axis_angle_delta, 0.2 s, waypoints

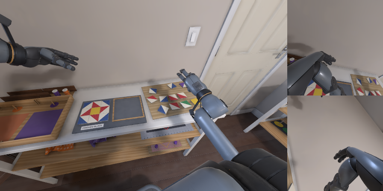R 489 -440 192, 84 -39 -39, 53 39 75, 83, tips 17 -3 123, 28 96 125, 6 97 124, -13 40 66. L 608 78 338, -7 -81 -58, -99 -3 17, 96, tips 17 13 122, 29 -106 124, 6 -107 125, -18 -107 121. Camera 127 -33 531, 68 -29 -68, -39 -92 0

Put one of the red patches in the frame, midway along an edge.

right position: 0.3 0.0 -3.7; rotation: 0.69 0.67 -0.26 15.4; gripper: 8.3; thumb: 0.0 0.0 0.0; index: 0.0 0.0 -0.1; middle: 0.0 0.0 0.0; ring: 0.0 0.0 0.0
left position: 0.0 0.0 0.0
